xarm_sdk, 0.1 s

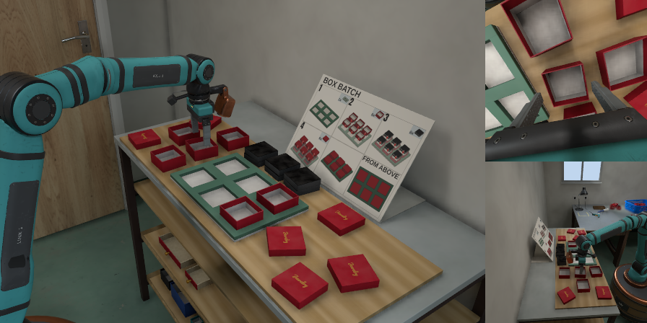R 691 404 80, 0 0 -100, -10 99 0, 93. Camera 348 -932 780, 30 81 -50, 94 -34 0
arm.set_servo_cartesian([691.2, 404.3, 80.3, 179.9, 0.0, -174.2])
arm.set_gripper_position(721)

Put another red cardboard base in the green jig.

arm.set_servo_cartesian([691.2, 404.4, 78.6, 179.9, 0.0, -174.0])
